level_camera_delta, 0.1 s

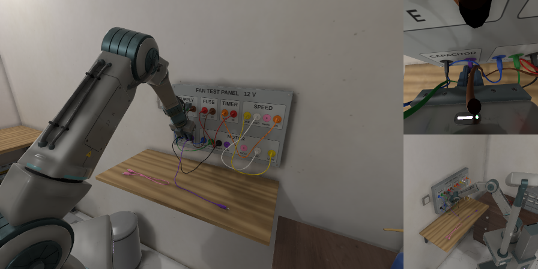R -58 328 866, 25 80 54, 90 1 -43, 10. Base. Camera 487, 1 34 94, 100 -2 0

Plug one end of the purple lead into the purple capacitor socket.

R506499511501500500490 B500500500
